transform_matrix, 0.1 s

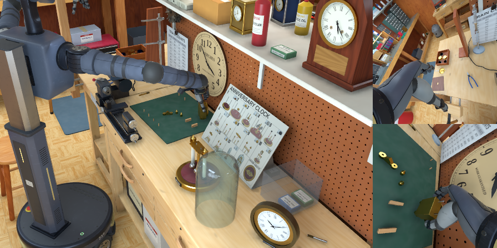R 499 -606 77, 15 -21 -97, 78 62 -1, 69, tips 15 5 124, 24 89 126, 6 88 125, -10 40 66, -21 39 60. L 540 176 456, 0 0 -100, -100 0 0, 96, tips 15 12 123, 21 -106 124, 4 -106 125, -13 -107 122, -28 -104 102. Base. Camera -1114 -1381 1111, 74 40 -54, 48 -88 0
right matrix: -0.602 0.784 0.154 0.499 0.756 0.621 -0.205 -0.606 -0.257 -0.007 -0.966 0.077; gripper: 0.069; thumb: 0.015 0.005 0.124; index: 0.024 0.089 0.126; middle: 0.006 0.088 0.125; ring: -0.010 0.040 0.066; little: -0.021 0.039 0.060
left matrix: 0.000 -1.000 0.000 0.540 -1.000 0.000 0.000 0.176 0.000 0.000 -1.000 0.456; gripper: 0.096; thumb: 0.015 0.012 0.123; index: 0.021 -0.106 0.124; middle: 0.004 -0.106 0.125; ring: -0.013 -0.107 0.122; little: -0.028 -0.104 0.102
base: 0.000 0.000 0.000

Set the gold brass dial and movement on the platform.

right matrix: -0.602 0.784 0.155 0.499 0.756 0.621 -0.206 -0.607 -0.258 -0.007 -0.966 0.077; gripper: 0.067; thumb: 0.015 0.007 0.124; index: 0.024 0.087 0.126; middle: 0.006 0.086 0.125
